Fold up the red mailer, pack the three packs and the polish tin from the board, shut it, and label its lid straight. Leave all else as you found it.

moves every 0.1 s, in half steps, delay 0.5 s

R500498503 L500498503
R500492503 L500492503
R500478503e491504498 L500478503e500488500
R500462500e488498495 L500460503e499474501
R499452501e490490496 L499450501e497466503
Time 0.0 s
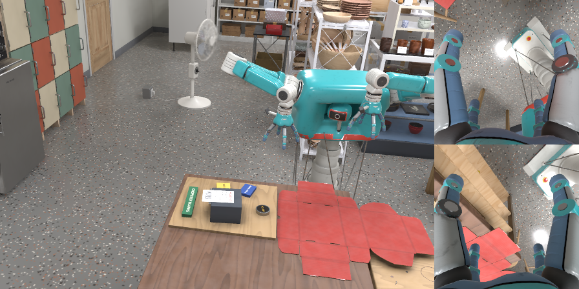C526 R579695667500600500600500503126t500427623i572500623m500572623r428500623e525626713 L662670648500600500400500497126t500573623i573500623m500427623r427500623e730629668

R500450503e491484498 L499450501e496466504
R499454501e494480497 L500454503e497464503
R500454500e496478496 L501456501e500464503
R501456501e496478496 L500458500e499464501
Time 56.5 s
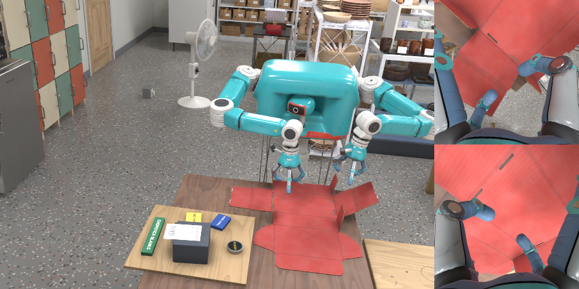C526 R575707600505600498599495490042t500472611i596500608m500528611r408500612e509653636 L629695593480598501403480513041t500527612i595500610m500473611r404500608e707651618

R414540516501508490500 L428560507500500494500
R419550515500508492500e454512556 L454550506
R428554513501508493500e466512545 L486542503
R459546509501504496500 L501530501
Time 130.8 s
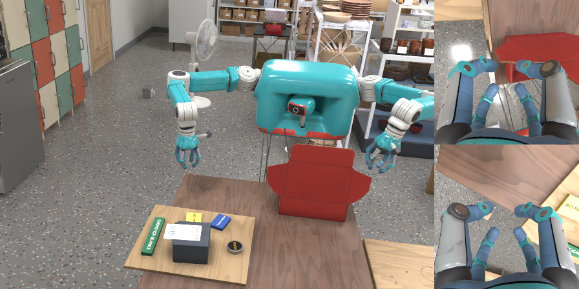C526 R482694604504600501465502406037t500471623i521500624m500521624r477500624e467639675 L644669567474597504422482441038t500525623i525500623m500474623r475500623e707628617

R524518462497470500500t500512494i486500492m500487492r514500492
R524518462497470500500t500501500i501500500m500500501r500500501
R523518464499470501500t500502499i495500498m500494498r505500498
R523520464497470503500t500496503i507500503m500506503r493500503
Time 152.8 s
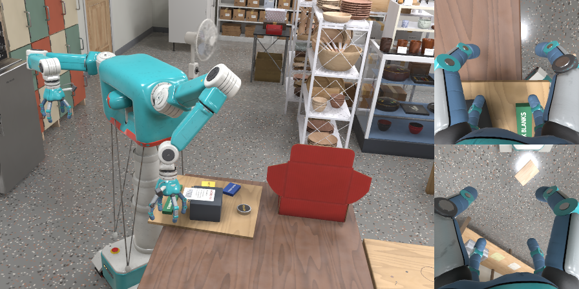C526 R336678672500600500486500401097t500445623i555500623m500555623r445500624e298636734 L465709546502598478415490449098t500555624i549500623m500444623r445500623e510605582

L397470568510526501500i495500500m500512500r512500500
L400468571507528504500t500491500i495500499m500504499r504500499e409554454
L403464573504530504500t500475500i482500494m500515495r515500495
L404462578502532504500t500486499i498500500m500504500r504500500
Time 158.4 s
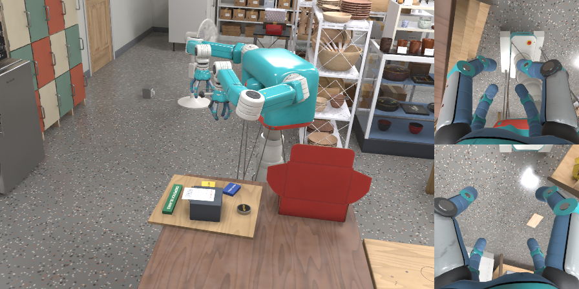C526 R492678761500600500454500411097t500445623i555500623m500555623r445500624e476636832 L516678687500600500411500546040t500526623i526500623m500473623r473500623e538639622

L501498499500498500500 B444504591
R497500500 B450506585
L497500500 B457506579
B465507570
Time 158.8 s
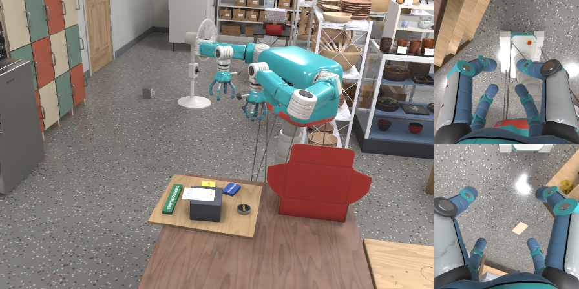C526 R518678756500600500472500404097t500445623i555500623m500555623r445500624e489636824 L555678688500600500404500529040t500526623i526500623m500473623r473500623e587638628

B474509559
B483509547
R497498500 L497498500
R500498500500502500500
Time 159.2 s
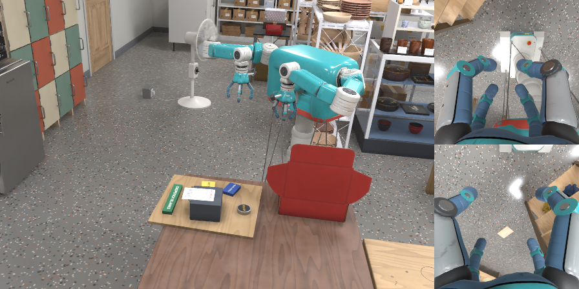C526 R539678754500600500489500401097t500445623i555500623m500555623r445500624e499636815 L588678693500600500401500511040t500526623i526500623m500473623r473500623e632638640

L496498499501502499500
R499498504
L503496506
hold
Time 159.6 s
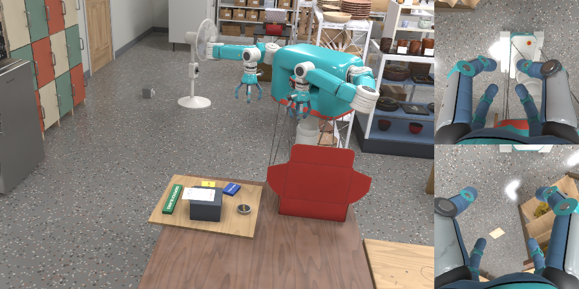C526 R548678752500600500499500400097t500445623i555500623m500555623r445500624e504636809 L602678696500600500400500501040t500526623i526500623m500473623r473500623e654639649

hold
hold
hold
hold
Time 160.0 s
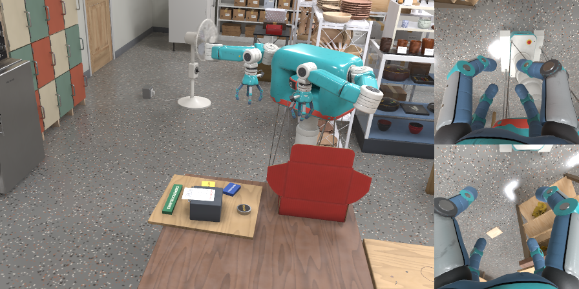C526 R548678749500600500500500400097t500445623i555500623m500555623r445500624e503636804 L604678695501600500400501500040t500526623i526500623m500473623r473500623e658639650

B501500501
B507500508
B515500520
B524501528
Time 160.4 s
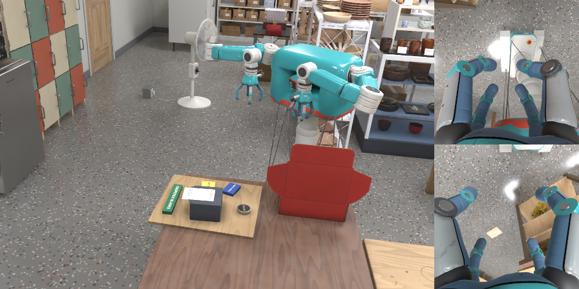C526 R548678749500600500500500400097t500445623i555500623m500555623r445500624e503636804 L604678695501600500400501500040t500526623i526500623m500473623r473500623e658639650

L500500497 B534502532
B542502538
B549503547
R500498497 B554505554
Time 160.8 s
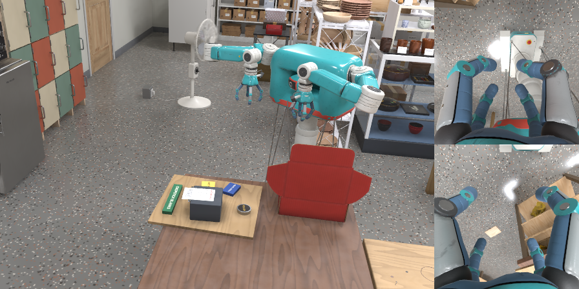C526 R548678745500600500503500400097t500445623i555500623m500555623r445500624e501636801 L605678693500600500400500497040t500526623i526500623m500473623r473500623e659639649

R501498496 B558507557
L501498499 B561508557
B561510555
L501498499 B560511553
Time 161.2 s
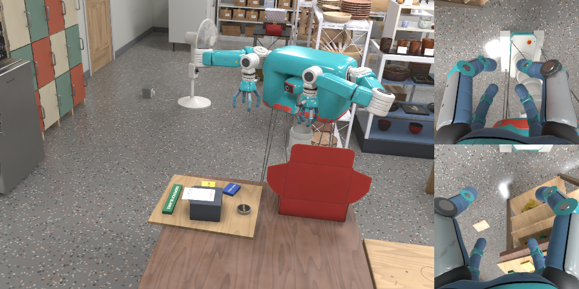C526 R543678721500600500518500402097t500445623i555500623m500555623r445500624e490636772 L607678677500600500402500482040t500526623i526500623m500473623r473500623e667639643

B557513548
B553515543
B546516535
B539518526
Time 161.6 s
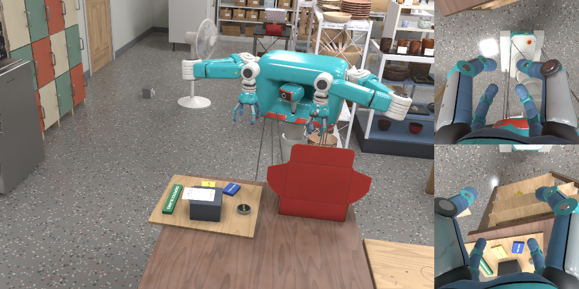C526 R542678680500600500540500408097t500445623i555500623m500555623r445500624e479636720 L614678653500600500408501460040t500526623i526500623m500473623r473500623e680639634

B531519515
R500496506 B522520505
B512522493
hold
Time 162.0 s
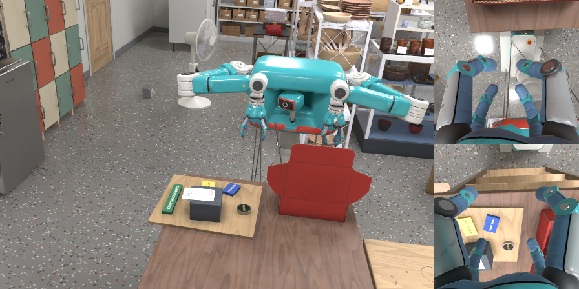C526 R548678643500600500559500419097t500445623i555500623m500555623r445500624e478636667 L624678631500600501419501441040t500526623i526500623m500473623r473500623e693639627

L497496506
hold
R503498500
hold
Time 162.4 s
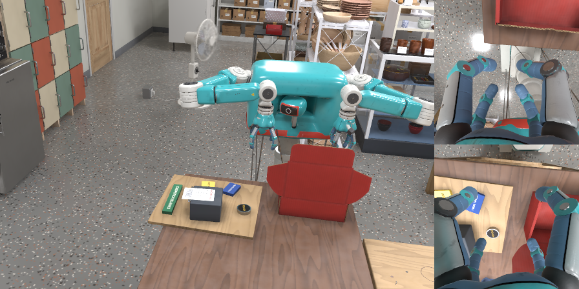C526 R553679625500600500567500425097t500445623i555500623m500555623r445500624e482636637 L631678621500600501425501433040t500526623i526500623m500473623r473500623e701639624

hold
hold
hold
hold
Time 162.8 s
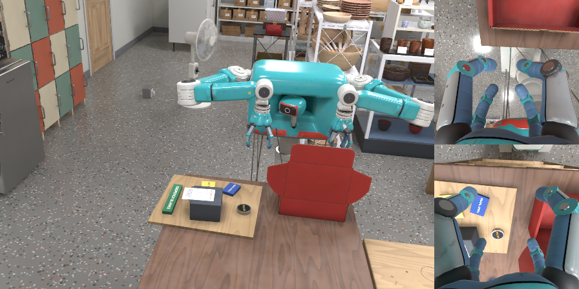C526 R550678627500600500563500423097t500445623i555500623m500555623r445500624e480636641 L628678620500600500423501437040t500526623i526500623m500473623r473500623e698639620

R451526488500496500500t500498500i502500500m500502500r498500500 L515482460499502504500t500499500i499500500m500501500r501500500 B500500500
R403554476503494500500t500497500i504500500m500503500r496500500 L531466419496502510500
R383566474503494500500m500503500 L537462406496502513500
R384568472500494500500 L540466406498502511500
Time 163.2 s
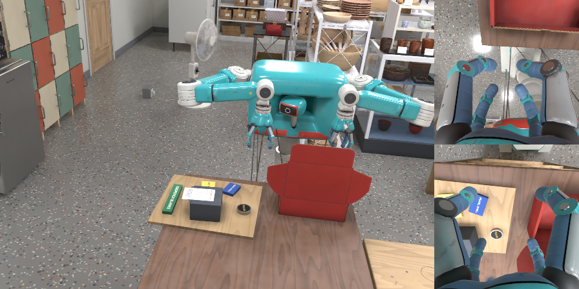C526 R551678627500600500564500423097t500445623i555500623m500555623r445500624e480636640 L628678621500600500423501436040t500526623i526500623m500473623r473500623e699639621

R387568472 L543470403499504510500
R386568474499496501500 L540472404500504511500
R387570475497496500500 L537476404501504514500
R399568477497496500500 L533484402502504515500
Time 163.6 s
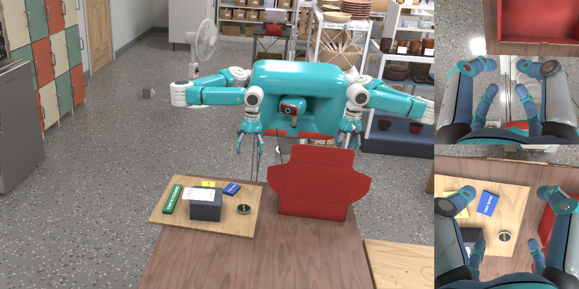C526 R537686623500600501566501425101t500443623i557500624m500557623r443500624e472639647 L632674609495600499423496437038t500526623i526500623m500474623r474500623e703638623

R437542486 L520500402505506515500
R479512497 L506512408503504514500
L502512445500502508500
L501502484
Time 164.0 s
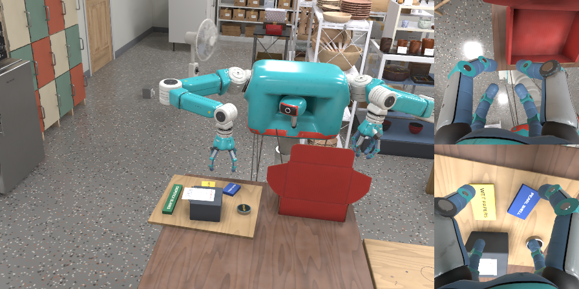C526 R512702617500600501569500427103t500442623i558500624m500558623r442500624e459644664 L641668588486599500422489439038t500526623i526500623m500474623r474500623e706637625

hold
L500496503500500500500
hold
L499498501
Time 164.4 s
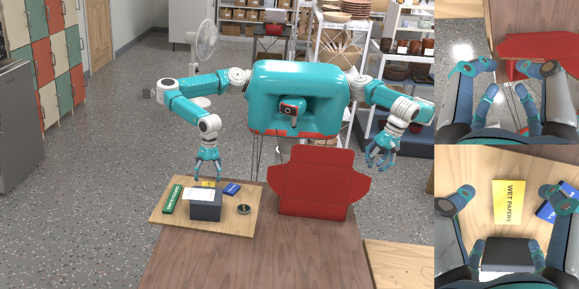C526 R501710614500600500570500428103t500442623i558500624m500558623r442500624e456646670 L645669567475597504422482441038t500526623i526500623m500474623r474500623e700638621

hold
hold
L500496503
hold
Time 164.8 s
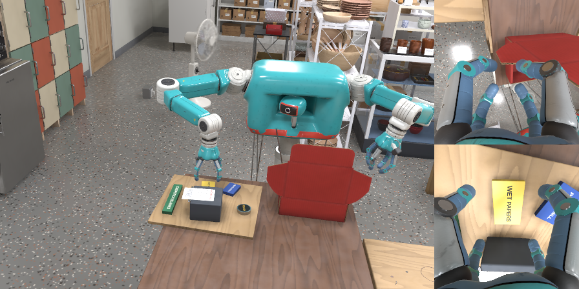C526 R501710614500600500570500428103t500442623i558500624m500558623r442500624e456646670 L645669567475597504421481441038t500526623i526500623m500474623r474500623e699638621

L500494503
R500496500500498500500
L501496501
hold
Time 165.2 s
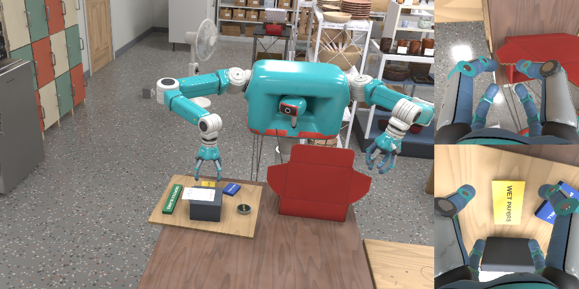C526 R501710614500600500570500428103t500442623i558500624m500558623r442500624e456646670 L644669566475597504421482441038t500526623i526500623m500474623r474500623e698638621

R503512500500502500500
R504538496500504500500
R504554496500504500500t500501500i499500500m500499500r501500500 L500498503
R503554497
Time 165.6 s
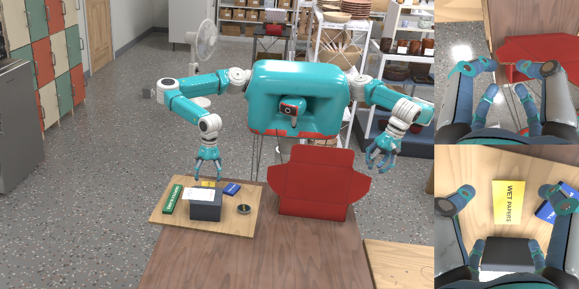C526 R501710614500600500570500429103t500442623i558500624m500558623r442500624e456646670 L644668567475597504421481441038t500526623i526500623m500474623r474500623e698638620

R501544501500502500500t500503500i496500500m500496500r503500500e505518494
R500532503t500503500r503500500
R501518501
R500510503t500506500i491500500m500491500r509500500
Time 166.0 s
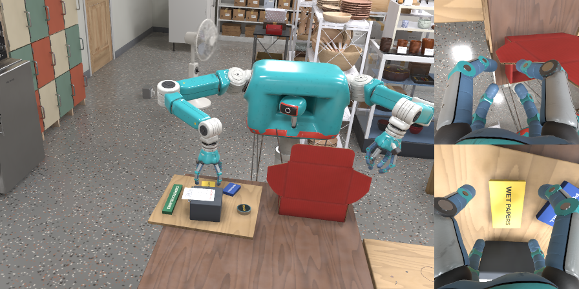C526 R501715613500600500569500427103t500442623i558500624m500558623r442500624e456648669 L644668567475597504421481441038t500526623i526500623m500474623r474500623e698638620

R499502501t500502500i496500500m500496500r504500500
Rt500502500i496500500m500496500r504500500
Rt500501500i496500500m500495500r504500500
Rt500502500
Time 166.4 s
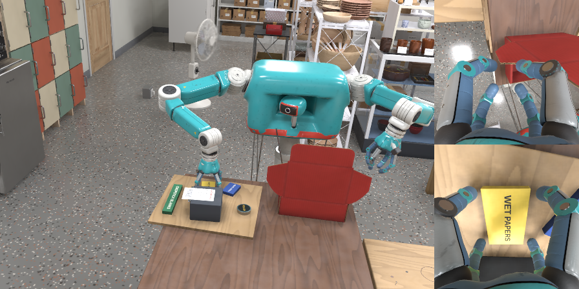C526 R502725613500600500568500427096t500445623i555500623m500555623r444500624e458653668 L644668567475597504421481441038t500526623i526500623m500474623r474500623e698638621

Rt500503500i496500500m500495500r504500500
Rt500504500i495500500m500495500r504500500
Rm500495500r505500500
Rt500503500i495500500m500495500
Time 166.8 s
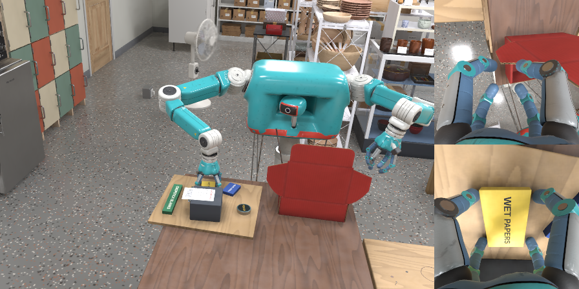C526 R502725613500600500568500427089t500448623i550500623m500551623r448500623e458654668 L644669567475597504421481441038t500526623i526500623m500474623r474500623e698638621

Rt500498500i500500499m500495500r505500500
Rt500502500i496500500
Rt500507499i489500499m500489499r511500499
Rt500512499i482500498m500482498r518500498
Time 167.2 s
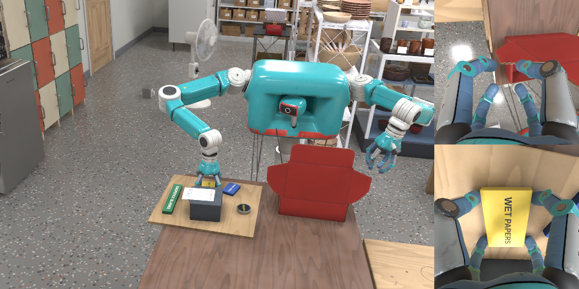C526 R502725613500600500568500427082t500452623i547500623m500547623r451500623e458654668 L644669567475597504421481441038t500526623i526500623m500474623r474500623e698638621

R500496503t500512499i482500497m500481497r518500498
R500488503
R524470495500486500500
R564450483501464499500
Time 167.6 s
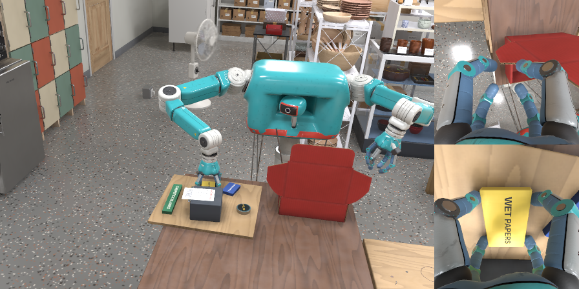C526 R502725613500600500568500427080t500452623i546500623m500546623r452500623e458654668 L644669567475597504421481441038t500526623i526500623m500474623r474500623e698638621

R598442479503448497500
R611448480503444497500
R612454481501446499500
R614458483500448497500
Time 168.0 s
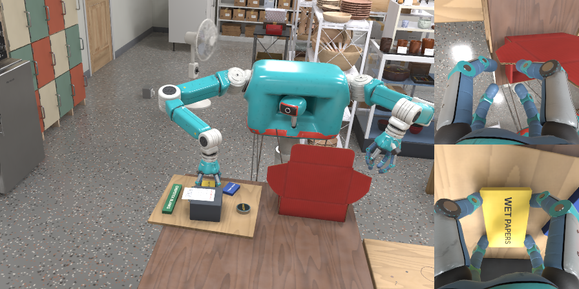C526 R502724613500600500569500427076t500454623i543500623m500544623r455500623e458653668 L644669567475597504421482441038t500526623i526500623m500474623r474500623e698638621

R617462482500448497500
R618466484500448497500e582492431
R618470484500448497500e589488435
R618472481499450499500
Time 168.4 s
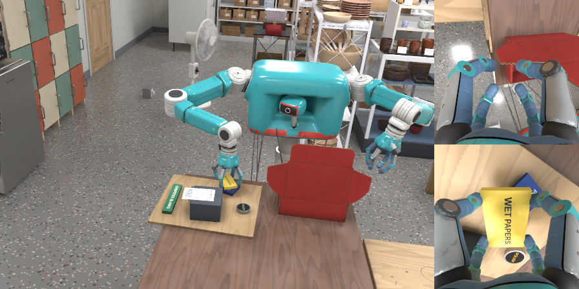C526 R523713608501600502591500458076t500454623i543500623m500544623r455500623e465653656 L644669567475597504421482441038t500526623i526500623m500474623r474500623e698638621

R618476481497448500500
R619480479494448500500
R618492475494446500500
R613506468496444502500
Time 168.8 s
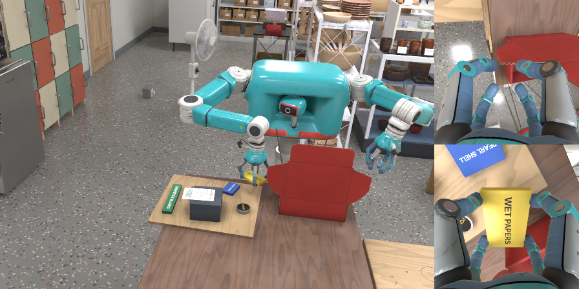C526 R549706604502600503600498497076t500454623i543500623m500544623r455500623e482652640 L644669567475597504421482441038t500526623i526500623m500474623r474500623e698638621

R584512474497456500500
R539504490
R506498500499496499500
hold
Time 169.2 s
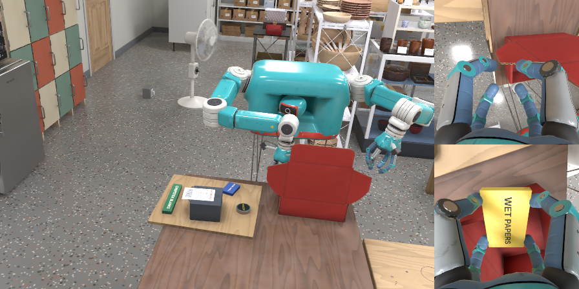C526 R575702600501600501593499536076t500454623i543500623m500544623r455500623e505650629 L644669567475597504421482441038t500526623i526500623m500474623r474500623e698638620

hold
R501534501
R499572501
R499582501
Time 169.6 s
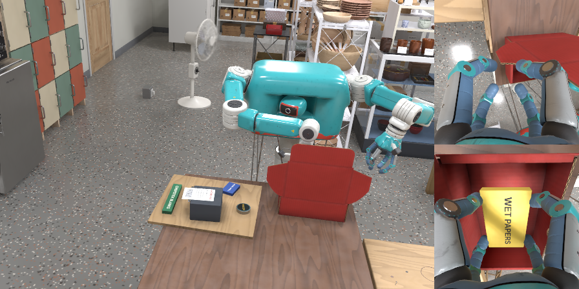C526 R590703595500600500581500559076t500454623i543500623m500544623r455500623e524650626 L644669567475597504421482441038t500526623i526500623m500474623r474500623e698638620

R501574501
R500560503e507526507
R500544503
R499526501
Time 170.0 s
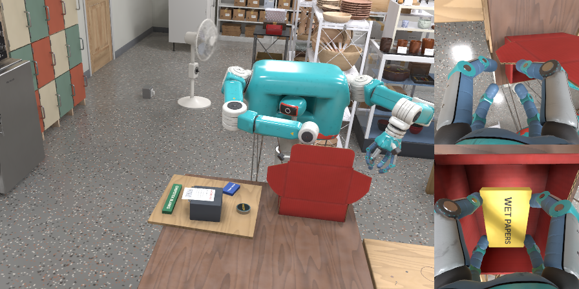C526 R590709595500600500581500559076t500454623i543500623m500544623r455500623e524652626 L644669567475597504421481441038t500526623i526500623m500474623r474500623e698638620

R500514503t500508499i488501498m500487498r513501498
Rt500503500i496500500m500496500r504500500
R501498501t500499500i501500500m500501500r499500500
Rt500498500i502500500m500502500r498500500
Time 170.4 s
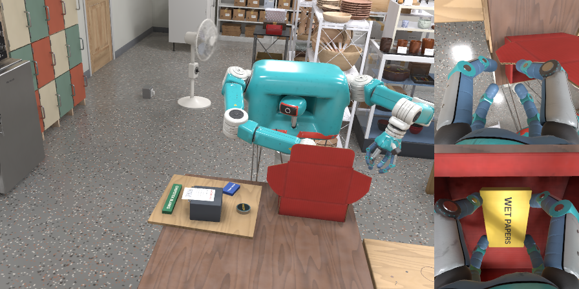C526 R590724595500600500581500559076t500454623i543500623m500544623r455500623e525660628 L644668567475597504421481441038t500526623i526500623m500474623r474500623e698638621

Rt500497500i503500500m500503500r497500500
Rt500496500i503500500m500503500r496500500
Ri503500500m500503500
Rt500499500i503500500m500503500r497500500
Ri502500500m500502500
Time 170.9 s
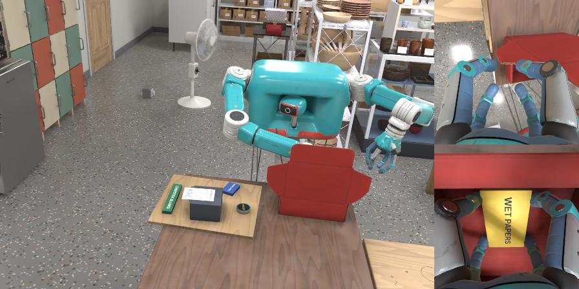C526 R590728595500600500581500559079t500453623i545500623m500545623r453500623e526662628 L644669567475597504421482441038t500526623i526500623m500474623r474500623e698638621

Rm500501500r498500500
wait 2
R499480501
R499460501
R500432500i501500500m500501500r501500500
